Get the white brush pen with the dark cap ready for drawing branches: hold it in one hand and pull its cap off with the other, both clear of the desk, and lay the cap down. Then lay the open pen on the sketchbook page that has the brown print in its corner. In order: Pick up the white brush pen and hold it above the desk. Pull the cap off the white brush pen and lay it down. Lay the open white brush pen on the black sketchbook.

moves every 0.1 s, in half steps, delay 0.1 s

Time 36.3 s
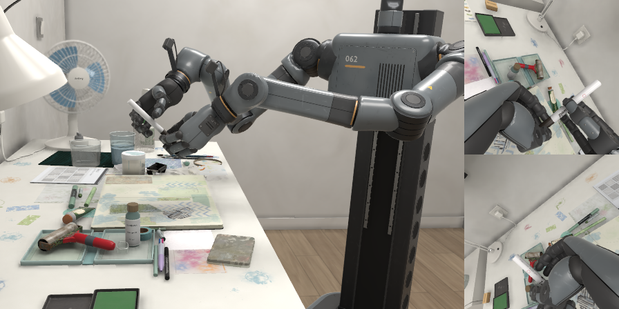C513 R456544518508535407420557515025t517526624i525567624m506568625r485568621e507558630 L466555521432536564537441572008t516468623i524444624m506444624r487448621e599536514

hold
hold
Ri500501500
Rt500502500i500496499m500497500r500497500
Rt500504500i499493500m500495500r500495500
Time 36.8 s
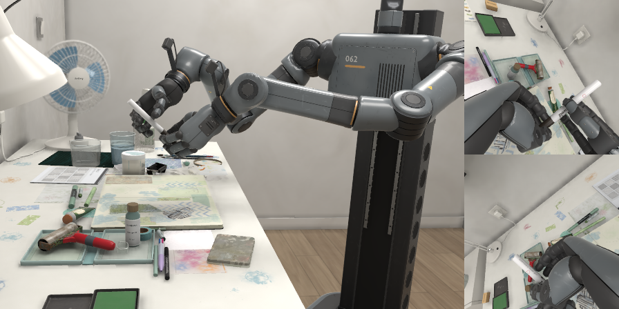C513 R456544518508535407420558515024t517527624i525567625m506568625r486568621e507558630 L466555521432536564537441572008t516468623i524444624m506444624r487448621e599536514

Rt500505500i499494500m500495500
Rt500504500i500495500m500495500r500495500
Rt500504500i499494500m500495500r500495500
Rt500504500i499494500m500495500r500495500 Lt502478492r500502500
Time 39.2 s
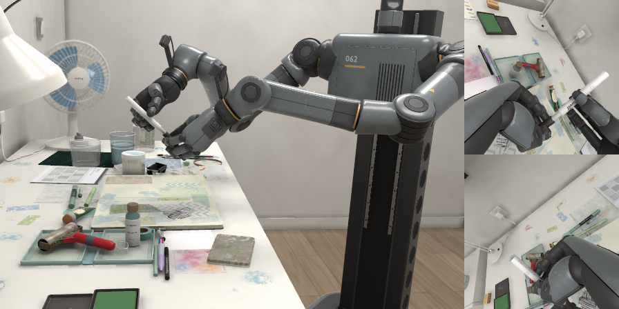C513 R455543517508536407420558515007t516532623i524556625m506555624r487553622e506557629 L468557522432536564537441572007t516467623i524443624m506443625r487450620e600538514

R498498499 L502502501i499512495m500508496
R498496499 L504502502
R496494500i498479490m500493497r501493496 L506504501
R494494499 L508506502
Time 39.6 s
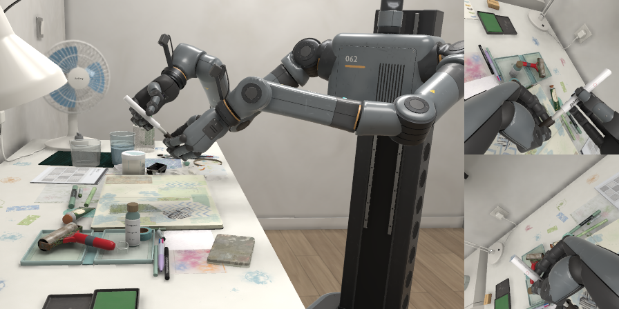C513 R454542517508536407420558515007t517532623i524556625m506555624r487553622e506557628 L469557522432536564537441572008t516468623i524444624m506444624r487450620e601539514

R493492496 L507506504
R493492496 L509508505
R493492496r500494497 L509508505
R495494497 L505504503
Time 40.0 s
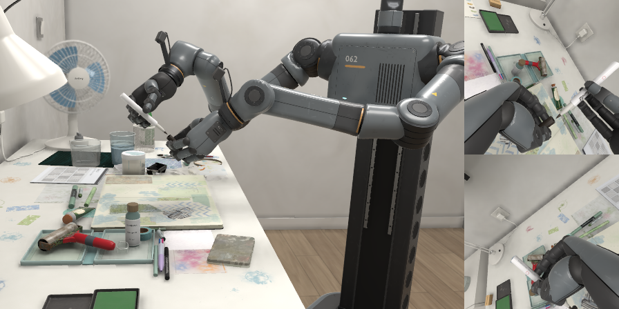C513 R453541517508536407420558515007t517532623i524556625m506555624r487553621e505556627 L470559523432536564537441572008t516468623i524444624m506444624r487450620e603541513

hold
hold
R489490508507496504500t504533486i498480491m500494497r500495498e487482507 L514510507488510496500t503482494i499510496r500501500
R479484518514492507500t503527490i499483493m500496498r500496498e478470511 L529518513478518495500t502485496i499508497m500507497
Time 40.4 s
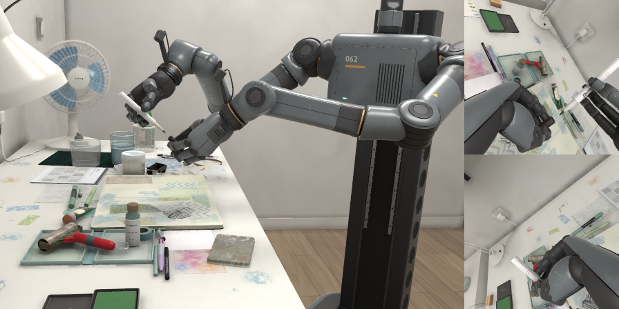C513 R452540516508536407420558515007t517532623i524556625m506555624r487553621e505555627 L471559523432536564537441572008t516468623i524444624m506444624r487450620e603541513

R483492541520490508500t503523492i499486494m500497499e482474527 L536518517474522493500t502487496m500506497r500500501
R493506562525488508500t503520493i499487495m500498499r500496498e489480544 L539514520472524492500t501489497i500507498
R499512572526486511500t502518494i499488495r500497498 L541510521472524492500t501490497i500506498m500505498
R501514575528486512500t502517495i499489496m500498499 L541510521472522492500t501491498r500499500
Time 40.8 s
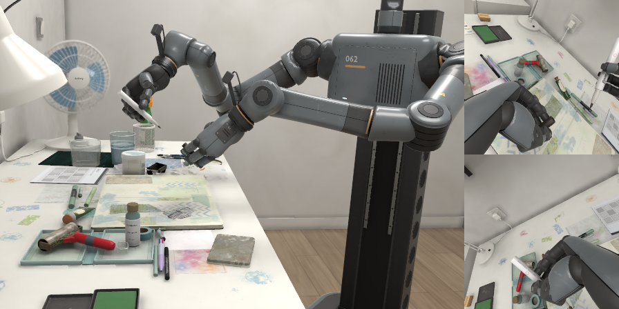C513 R449540527513552415414549517008t517532624i524556625m506556624r487553621e501549632 L480564527446553565547455576008t517468623i524443624m506444624r487450621e607541509

R504518574529486513500t501516496i499490496 L542510524472522492500i500505498e519486476
R505518573530484511500t501515496m500499500r500498499 L540510523472524492500t501491498
R506518571528484510500 L541510521472524492500
R504520570528486512500t502514496i499491497r500499499 L541508521472524492500
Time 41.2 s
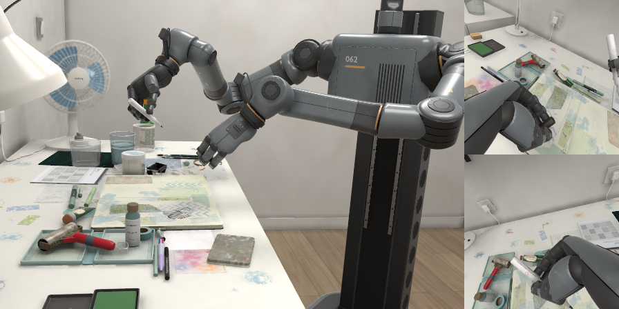C513 R449545544515570430408536516008t517531624i524556625m506556625r487554621e501546645 L489567532460570560558469575009t517469623i524444624m506443625r487450621e612538504

R504524570529486513500 L540512523472524492500
R507526569530486511500 L538516522472524492500
R506534566528484510500e514478550 L536522521472524492500
R504542561528484510500t501513496 L532526521472524492500
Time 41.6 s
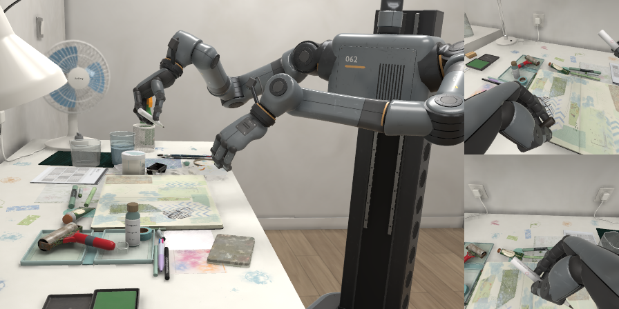C513 R451551560514585449404524513008t517532624i524557625m506556625r487555620e503542656 L499571537474584549570481569009t517469623i524444624m506443625r487450621e615536501

R504550554529486513500r500499500 L529532517472522492500
R504558545529486513500 L526538516472522492500
R504566536530486511500 L519542515472524492500t501490497r500501500
R504570527528486510500 L516544513472524492500e490490502
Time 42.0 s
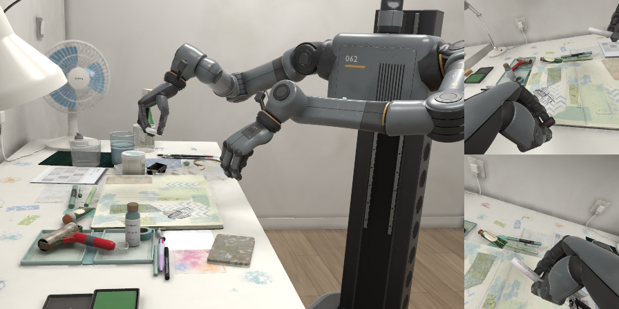C513 R451563572510595470401512505008t516532624i524557625m506557625r487555621e507539666 L505579540487594533580491559009t517469623i524444624m506443625r487450621e615534500

R503572520528486512500 L511546510471522494500e487490504
R502572513528486512500 L507548508471522494500
R503566504524488510500 L503548506472524492500
R501558498520490510500 L502546505474522493500t501489497i500506498r500499500
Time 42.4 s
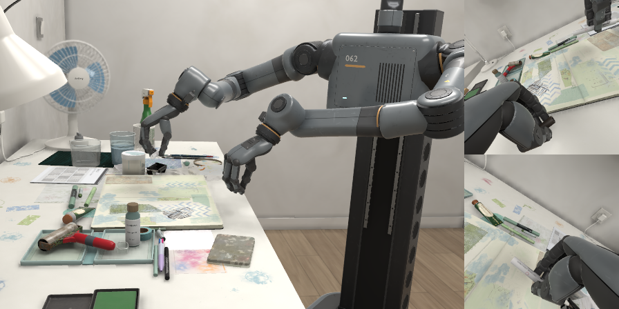C513 R452580577504600492400503496008t516532624i524557625m506557625r487555621e507537667 L508589542496599513590498545009t517469623i524443624m506443625r487450621e612533501

R501548498512492506500 L501546503480516494500
R500538500 L501542503488510496500
R500526500 L502532501m500506497r500500499
R502518501500500500500e498500499 L502522501
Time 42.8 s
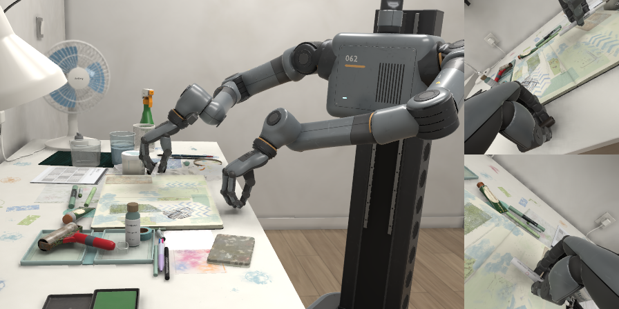C513 R452590577500600500400500492008t516532624i524557625m506557625r487555621e507539665 L508599542500600500594500535009t517469623i524443624m506443625r487450621e609534504

hold
R501500498
hold
R500500500
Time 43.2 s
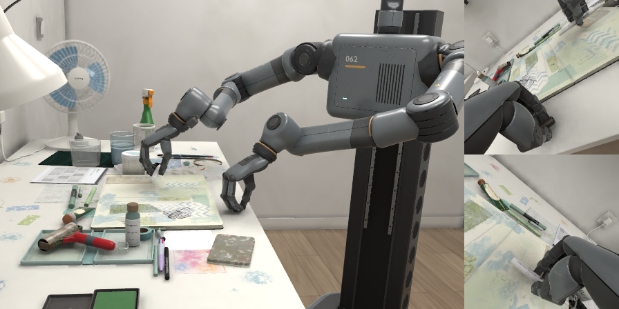C513 R452591576500600500400500492008t516532624i524557625m506557625r487555621e507539665 L508601542500600500594500535009t517469623i524443624m506444624r487450620e609536505

Lt500492498i500504499m500504498
R500500500 L500502500t500497499i500501499m500501499
Lt500501500i500499500m500499500
R500502500 Lt500501500m500499500r500498500
R500506500 L500500500t500502500i500498500m500498500r500497500
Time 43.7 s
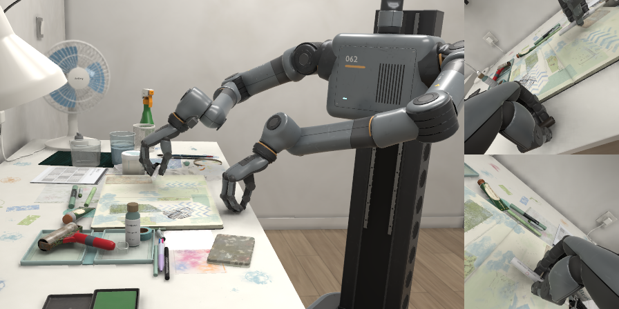C513 R452591577500600500400500492008t516532624i524557625m506557625r487555621e507539665 L508601542500600500594500535011t517469623i524442624m506442624r487450620e609536505

R500508500 L500492500t500503500i500497500m500498500r500497500e497488496
R500508500 L500482500t500506500i501492500m500493500r499494500
R500510500 L500468500t500510500i501487500m500487500r498481501
R500512500 L500458500t500514500i502483500m500483500r498476501
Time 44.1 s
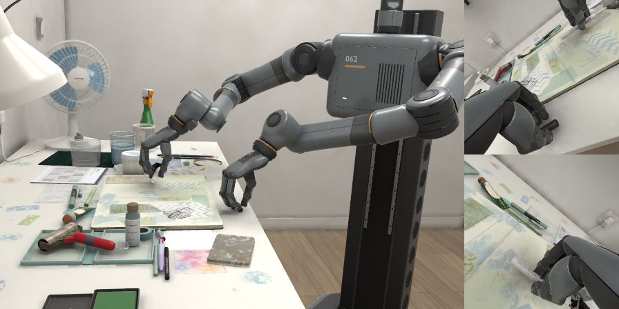C513 R452593576500600500400500492008t516532624i524557625m506557625r487555621e507540665 L508599542500600500594500535020t517474623i525437624m506438624r487445620e608534504

R500510500 L503446499t500512500i501485500m500485500
R500510500 L508438502t500507500r499488500
R502510501 L514434503e507466483
R502510501 L521434504e510464480
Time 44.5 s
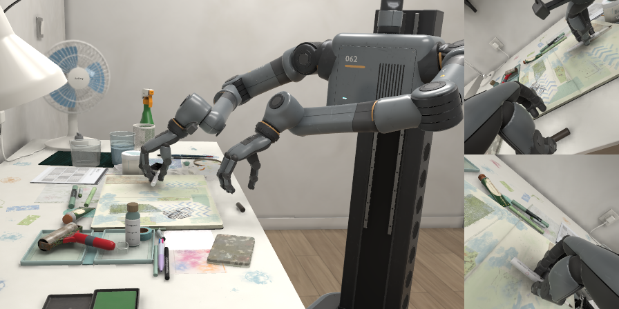C513 R452596576500600500400500492008t516532624i524557625m506557625r487555621e507541665 L509586542500600500594500535049t517486623i527421624m506421625r485422621e609529502

R500508500 L527444505
R500508500 L531454505
R500506500 L529462504
R500506500 L525472504
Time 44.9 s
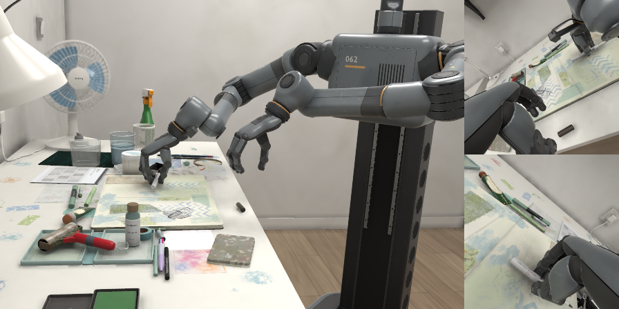C513 R452598577500600500400500492008t516532624i524557625m506557625r487555621e508542665 L515574543500600500594500535050t517487623i527420624m506420625r484420621e612523498

L514486503
hold
L500498500
hold
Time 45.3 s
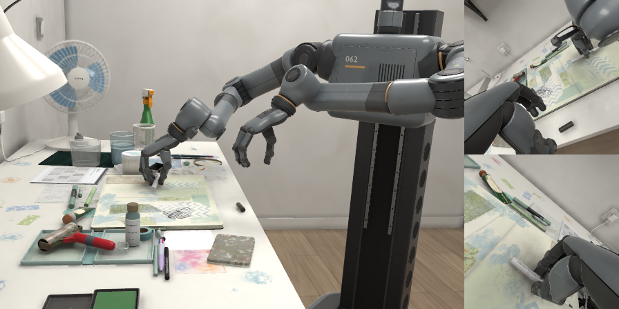C513 R452598576500600500400500492008t516532624i524557625m506557625r487555621e508542664 L518572543500600500594500535050t517487623i527420624m506420625r484420621e614522496

hold
hold
Rt501506498i500495498m500499499
R500502500t500501500i500499500m500499500r500499500
Rt500499500i500501500m500501500r500501500
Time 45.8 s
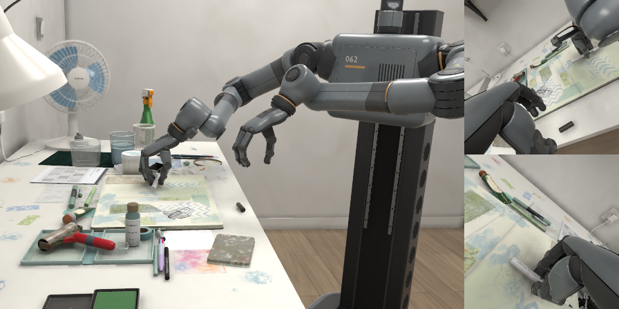C513 R452598577500600500400500492009t516531624i524557625m506557625r487555621e508542664 L518571543500600500594500535050t517487623i527420624m506420625r484420621e614522496

R503498499t500499500i500502500m500502500r500502500
R503490499t500499500i500503500m500503500r500503500
R500480500t500498500i500503500m500504500r500504500
R500468500t500493500i501510500m500510500r499511500
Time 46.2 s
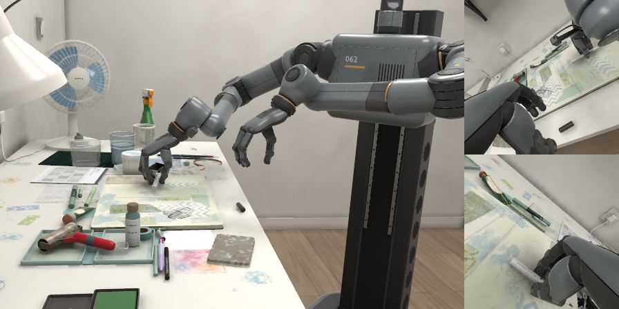C513 R452597576500600500400500492013t516529624i525559625m506559625r486558621e508542665 L518571543500600500594500535050t517487623i527420624m506420625r484420621e614522496

R500458500t500489499i501514499m500514499
R502446501t500485499i502517499m500517499r499513500
R508436502i501513500m500513500r499515500e492472507
R515434506t501494500i501508500e494468512
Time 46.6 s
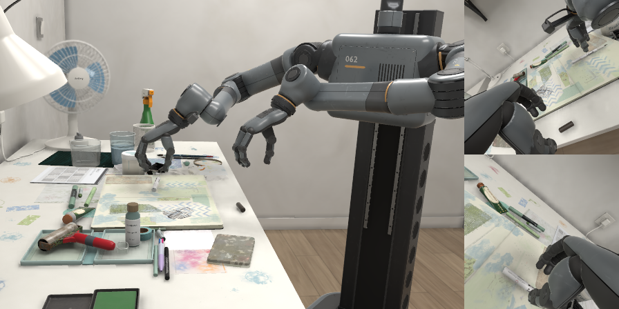C513 R452587577500600500400500492041t516517623i526575625m506575624r485571621e507539666 L518571543500600500594500535050t517487623i527420624m506420625r484420621e614522496

R520436508
R526444511
R528454512 L500500500
R526464511
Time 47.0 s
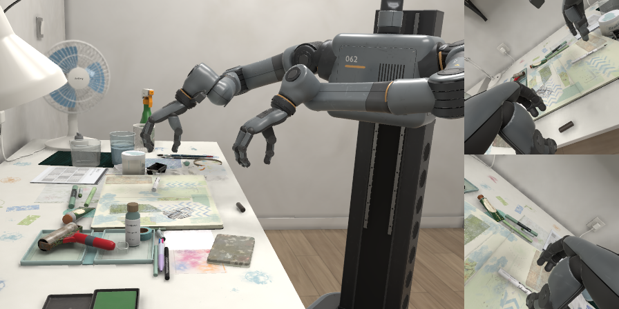C513 R457573579500600500400500492050t517513623i527580625m506580625r484580621e506533669 L518571543500600500594500535050t517487623i527420624m506420625r484420621e614522496

R524472510
R514484507
hold
hold
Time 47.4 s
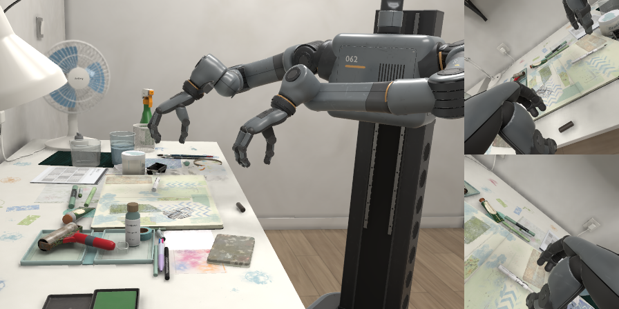C513 R461568581500600500400500492050t517513623i527580625m506580625r484580621e508532671 L518571543500600500594500535050t517487623i527420624m506420625r484420621e614522496

hold
hold
hold
hold
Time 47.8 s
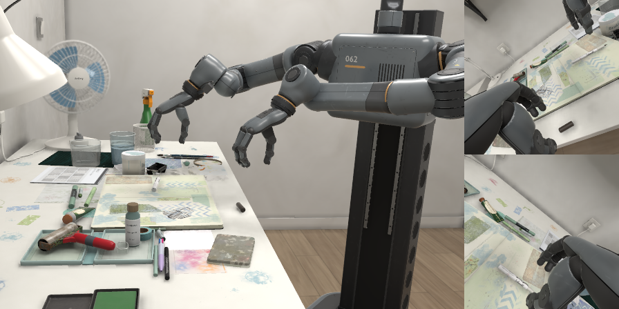C513 R461569581500600500400500492050t517513623i527580625m506580625r484580621e508532671 L518572543500600500594500535050t517487623i527420624m506420625r484420621e614522496

hold
hold
hold
hold
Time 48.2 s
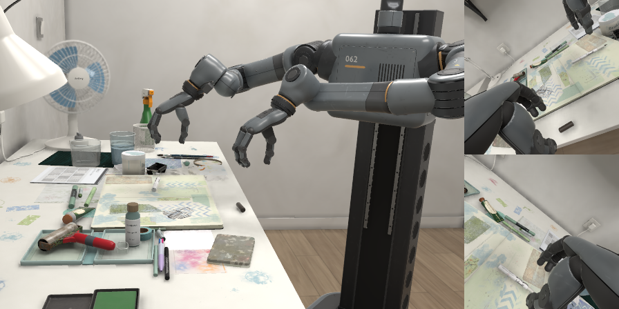C513 R461569581500600500400500492050t517513623i527580625m506580625r484580621e508532671 L518572543500600500594500535050t517487623i527420624m506420625r484420621e614522496

done
